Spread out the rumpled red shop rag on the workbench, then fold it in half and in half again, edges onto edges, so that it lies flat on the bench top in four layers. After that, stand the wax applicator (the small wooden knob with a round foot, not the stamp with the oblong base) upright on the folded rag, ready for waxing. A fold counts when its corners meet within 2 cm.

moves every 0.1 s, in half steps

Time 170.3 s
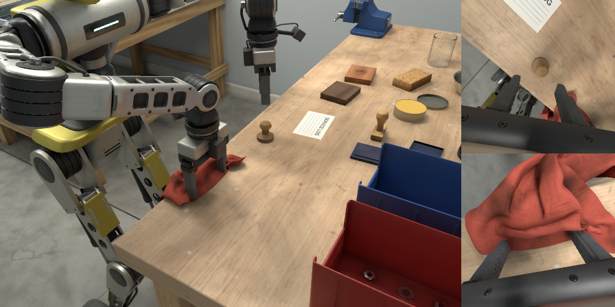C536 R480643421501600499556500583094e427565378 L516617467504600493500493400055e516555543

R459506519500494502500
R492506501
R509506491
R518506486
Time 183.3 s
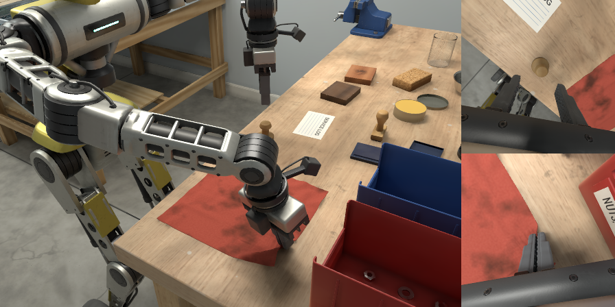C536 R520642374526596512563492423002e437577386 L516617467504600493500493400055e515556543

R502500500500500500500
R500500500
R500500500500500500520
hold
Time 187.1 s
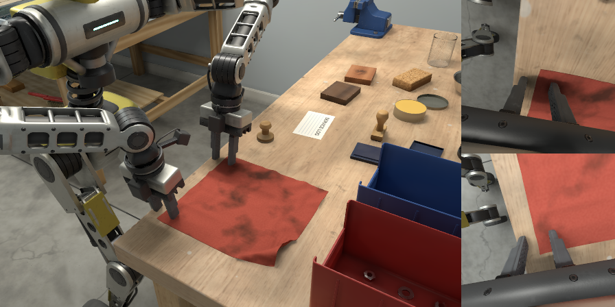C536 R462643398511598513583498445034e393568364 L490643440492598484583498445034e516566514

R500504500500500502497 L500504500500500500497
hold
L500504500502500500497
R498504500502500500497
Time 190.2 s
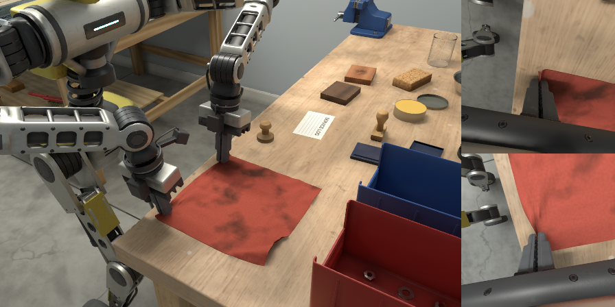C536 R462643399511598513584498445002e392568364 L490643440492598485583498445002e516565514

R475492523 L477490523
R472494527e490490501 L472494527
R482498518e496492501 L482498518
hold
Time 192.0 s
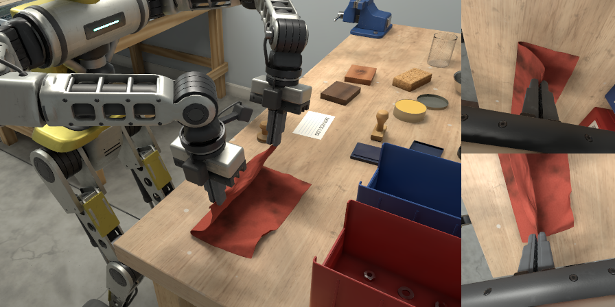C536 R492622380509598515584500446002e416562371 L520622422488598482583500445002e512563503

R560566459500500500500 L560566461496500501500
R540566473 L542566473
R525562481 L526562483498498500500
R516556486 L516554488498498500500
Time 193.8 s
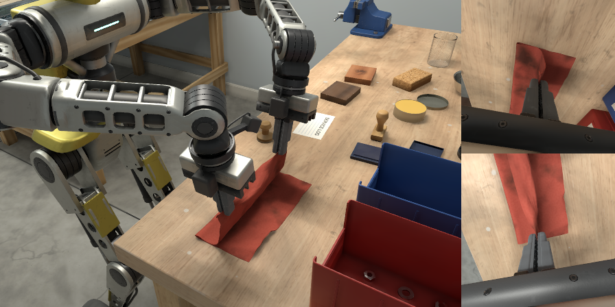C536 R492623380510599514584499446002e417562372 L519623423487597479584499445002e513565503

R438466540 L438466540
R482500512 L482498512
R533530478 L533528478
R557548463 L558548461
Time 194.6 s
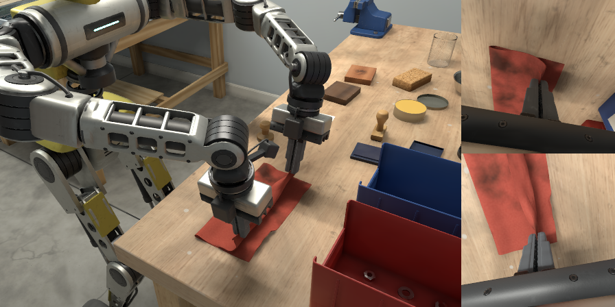C536 R501636374509598515584501446002e425569376 L528636417486597480584501445002e509572495

R526544483 L527544481
R513526490 L515526490
hold
hold
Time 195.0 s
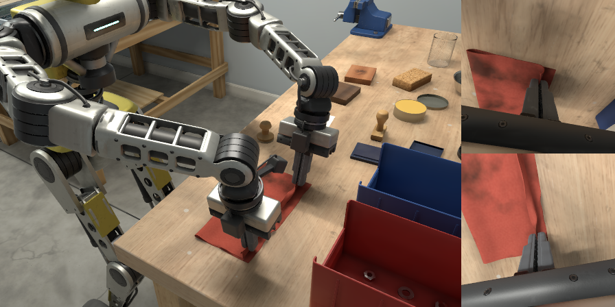C536 R504640373509598515584500446002e429573379 L531640415487597480584500445002e506577490

hold
hold
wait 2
R500500500500500500518 L500500500500500500518
hold
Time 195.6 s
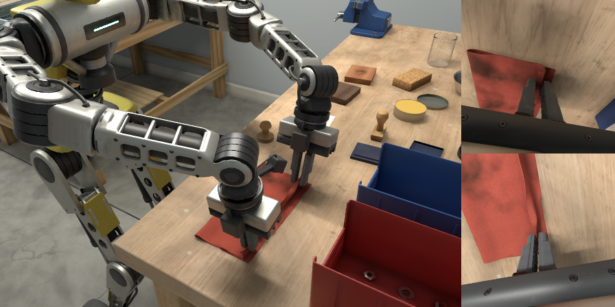C536 R504640372509598515584500446019e429573379 L531640415487597479584500445021e506576490

hold
hold
R511502493498500498500 L511502493495500495500
R533506478495500493500 L533504480483500488500
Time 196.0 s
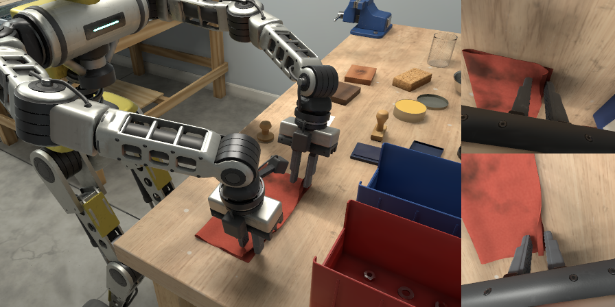C536 R505641371510598514584499446020e430574379 L533640414489597476584496445020e506577490

R548498470494500487500 L546496470476500483500
R546476472492500483500 L546474472476500483500
R531460482492500487500 L526454489488504486508
R510460501494500499500 L499448524507512495500
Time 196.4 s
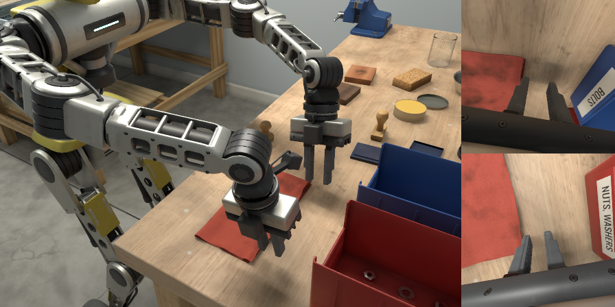C536 R513635367519598509583488446020e434574383 L540634410499594465581481445028e508575493

R494470515495502507500 L479454552522518501508
R485478520496502512500 L471460567530520504500
R483484520498502512500 L466466572528522502506
R485492520498500512500 L466474576522526499500
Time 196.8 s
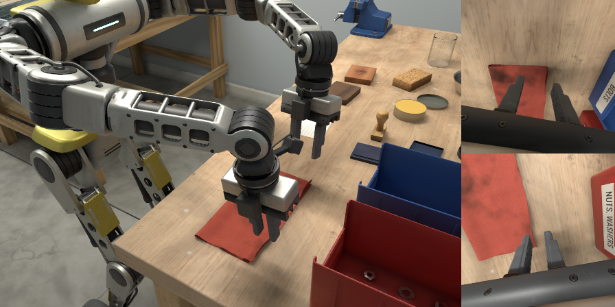C536 R511631371511599506584494445020e434569383 L534626424494599484571493430043e511567499

R487496519497500510500 L469480581519530496504
R490498517495500509500 L467486580513534496500
R490500513495500507500 L467490580509536493504e519474571
R490502515495500507500 L469492583509536493500e513472572
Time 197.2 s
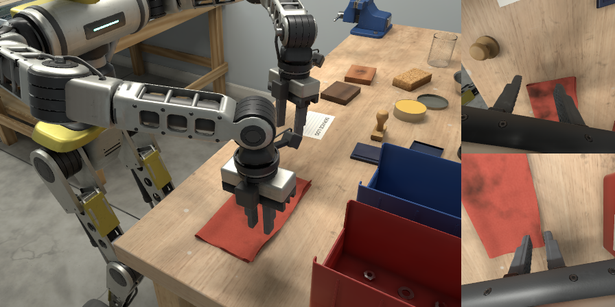C536 R508631374505600503584497446020e435567384 L527623442497600494551497414051e515561514

R488502513495500507500 L469492583509536493504
R488502515497500508500 L469494583509536493500
R492502513497500506500 L475494567507530495500
R495502507497500504500 L485498534504516499500
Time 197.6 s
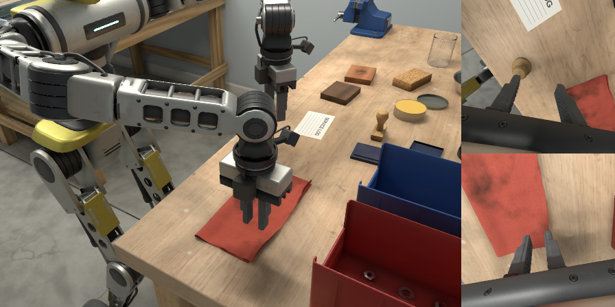C536 R506631377500600500584500446020e435567384 L521621457501600499530499405055e517557528

hold
hold
L500500500
R501514496
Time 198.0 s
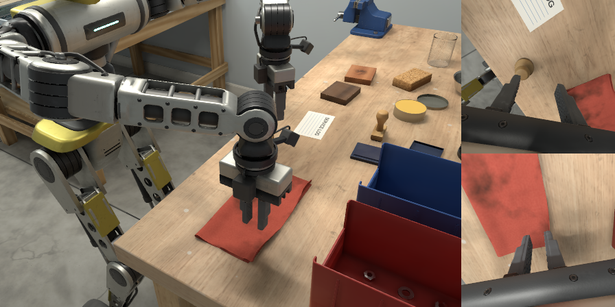C536 R506631377500600500584500446020e435566384 L521621457500600500530500405055e517557529

R499546490502500500500
R498564488
R499554492
R500534498
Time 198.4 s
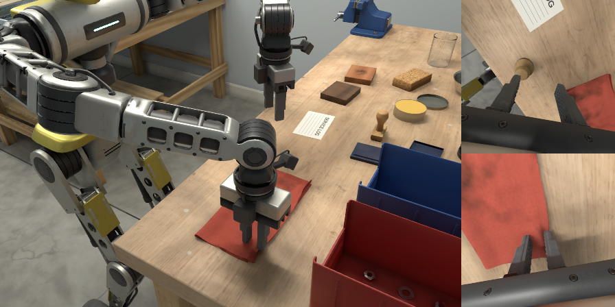C536 R506643375500600501584501446020e436572385 L521621457500600500530500405055e517557529

hold
R500504500
hold
hold
R505470511500506500503 L496498514499520496500
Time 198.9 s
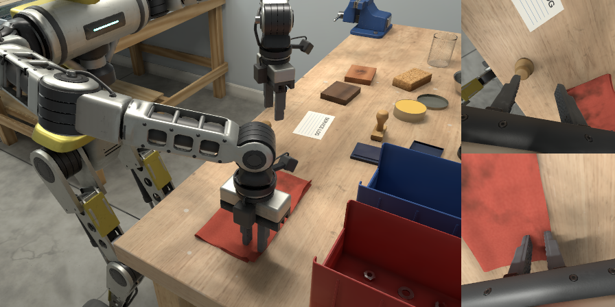C536 R506643375500600500584500445021e436573385 L521621457500600500528500404055e517557529

R511440524500518500506 L492498527495540491500
R521442543498540500500 L492496531493550489500
R527468558500558502503e524476529 L493498525493550489500
R532484565500566502500 L493500519493550489500
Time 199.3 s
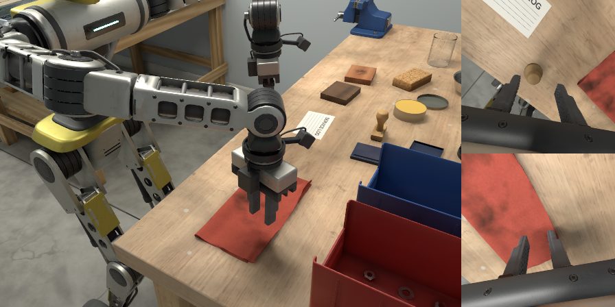C536 R510633383500600500566500425029e439567388 L519621463507600494497495400055e517557537

R534484565500568500503 L493500519493552489500
R531486569500570500500 L493498519493552489500
R532488567500570500500 L494498517493550489500e493500539
R534494567498568498500 L496500518493550489500
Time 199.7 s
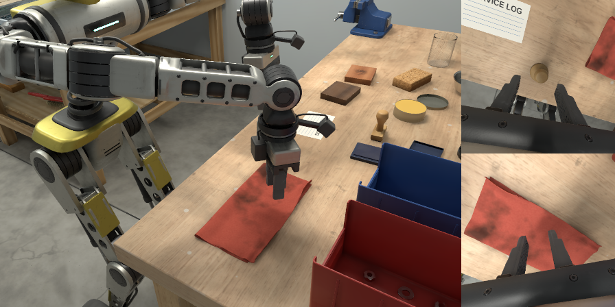C536 R518630400500600500515500401032e446566397 L518621467512598484454492411055e515558546

R535498569499568494500 L494500517493550489500
R539504572497568490500 L494502517493548491500
R543510570496568485500 L494502515493548491500
R543516570494568483500 L496504514495548489500
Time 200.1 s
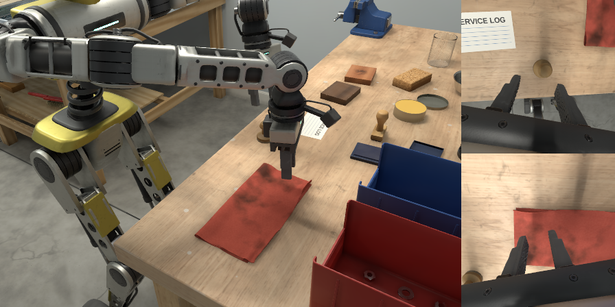C536 R525631413506600497471499404032e451566406 L516621470512596476428492431055e513561555

R540518566494562483500 L496504512495544489500
R525510542497538490500 L497502508497528494500
R508504515499514496500
R500500498
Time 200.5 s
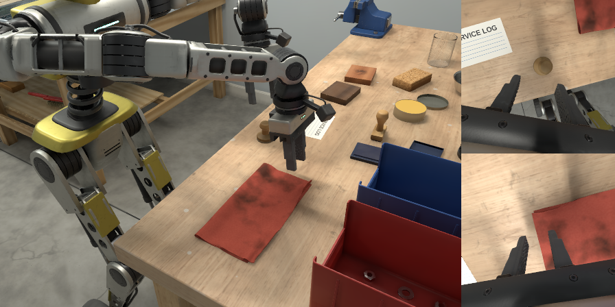C536 R531634422513599491444500417032e454567414 L516621472511595471415494448055e512562560

hold
hold
R500500500
R500516498
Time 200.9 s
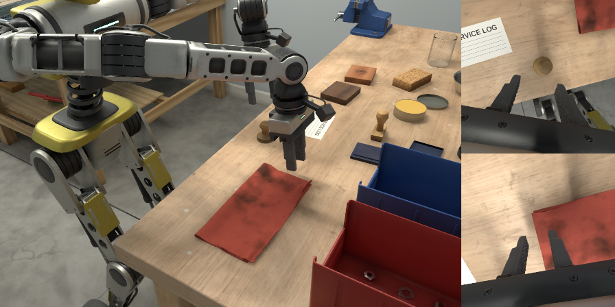C536 R531634422513599491444500417032e454567414 L516621472511595471415494448055e512562560

R500542498496500503500
R498554500493500505500
R498544502
R500524500498500500500
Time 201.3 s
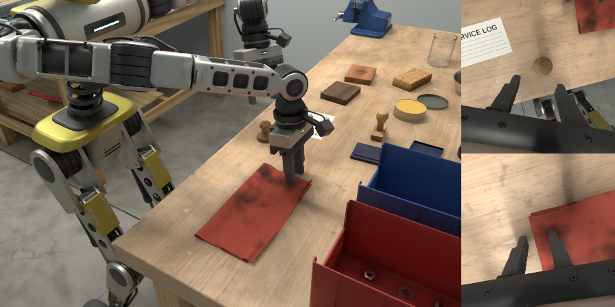C536 R530643422511599488444496417032e455572417 L516621472511595471415494448055e512562560

R500510498
hold
hold
R500506500500500500497
hold
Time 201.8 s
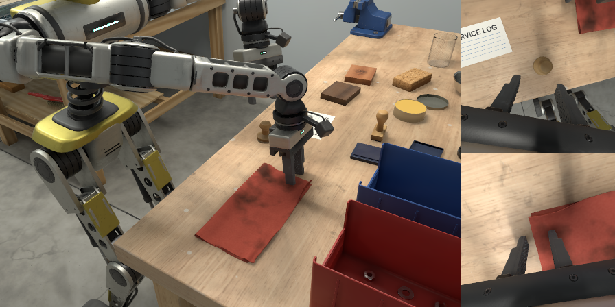C536 R530643422511599488444496417031e455573417 L516621472511595471415494448055e512562560

R500506498500500500497
R500506500500500500497
R500506500500500500497
R500506500500500500497
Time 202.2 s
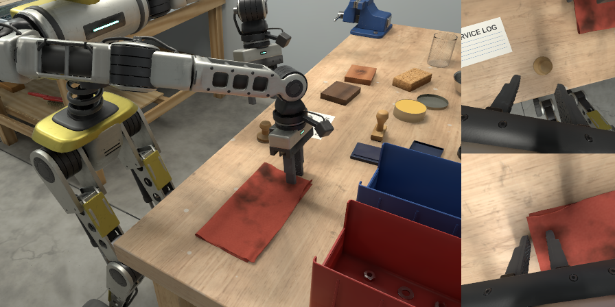C536 R530643422511599487444495417025e455573417 L516621472511595471415494448055e512562560

R500506500502500500497
R500506500502500500497
R500506500500500500497
R500506502500500500497
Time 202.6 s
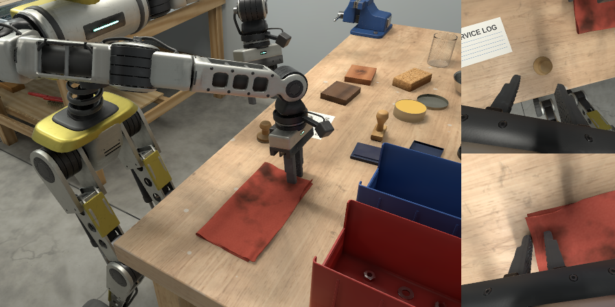C536 R530643422511599487444495417020e455573417 L516621472511595471415494448055e512562560

R500506502502500500497
R500506502502500500497
R500506502500500500497
R500506502500500500497
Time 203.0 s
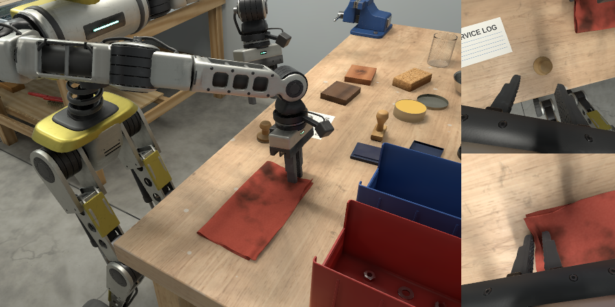C536 R530643422511599487444496417015e455573417 L516621472511595471415494448055e512562560

R500506502502500500497
R500506502502500500497
hold
R500506502500500500497
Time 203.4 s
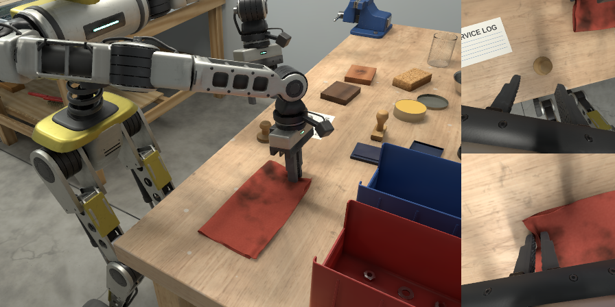C536 R531643422511599487444496417010e455573417 L516621472511595471415494448055e512562560

hold
R500506502502500500497
hold
hold
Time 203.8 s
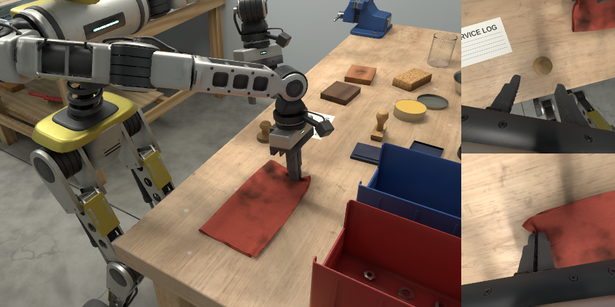C536 R531643422511599488444496417002e455573417 L516621472511595471415494448055e512562560

hold
hold
R488480482506500497506
R476452465515500490500
R469440447524500485500
